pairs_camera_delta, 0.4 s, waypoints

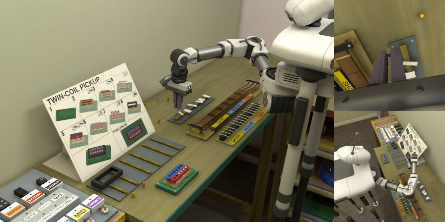R 48 -22 1826, -3 89 46, -78 -31 55, 7. Base. Camera 910, 3 -89 -45

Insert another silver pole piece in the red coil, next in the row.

position x=-4 y=+70 z=-137 rotation rx=-0.4 ry=-1.9 rz=-0.8 grip=-3 | base forward=+0 left=+0 turn_left=+0.0
